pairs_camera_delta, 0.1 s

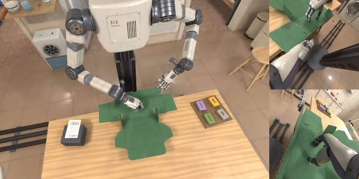R -1 124 1062, 3 56 82, 99 10 -11, 54, tips 15 14 124, 24 85 125, 6 81 125, -10 40 65, -21 39 58. L 196 -98 1148, -45 -12 89, 40 -91 8, 29, tips 55 -104 74, 26 -143 97, 5 -153 102, -18 -145 97, -39 -123 85. Base. Camera 1762, -4 -56 -82

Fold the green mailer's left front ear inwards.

R: position x=-4 y=+5 z=+9 rotation rx=+0.3 ry=-0.5 rz=+0.0 grip=+3 thumb thumb_x=+0 thumb_y=-3 thumb_z=+0 index index_x=+0 index_y=-2 index_z=+0 middle middle_x=+0 middle_y=+2 middle_z=+1 ring ring_x=+0 ring_y=+0 ring_z=+0 little little_x=-1 little_y=+0 little_z=-1 | L: position x=+4 y=+24 z=-16 rotation rx=+0.1 ry=+0.1 rz=-0.1 thumb thumb_x=+0 thumb_y=+0 thumb_z=+1 index index_x=+0 index_y=-1 index_z=+0 middle middle_x=+0 middle_y=+0 middle_z=+0 ring ring_x=+0 ring_y=+0 ring_z=+0
